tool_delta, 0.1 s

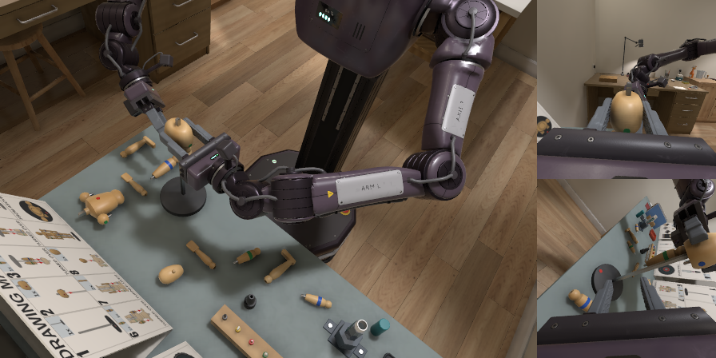R -134 695 583, 58 45 -68, -8 -79 -61, 44. L -100 592 509, -73 1 68, 68 0 73, 46. Base. Camera 827, 11 81 57, 99 -13 0

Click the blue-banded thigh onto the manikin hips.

R492490500528498485500 L500500500500500500490
